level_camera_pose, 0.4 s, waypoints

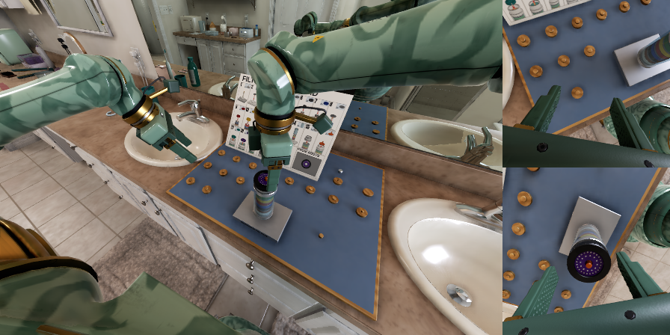R 40 285 270, 0 100 1, 9 1 -100, 76. L -167 287 353, 43 88 19, 41 -1 -91, 64. Base. Camera 494, 0 71 70, 100 0 0
R510571317500600501509501400076 L458572338543588519541499409064 B500500500

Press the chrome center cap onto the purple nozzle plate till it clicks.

R530569328510599506547501412076
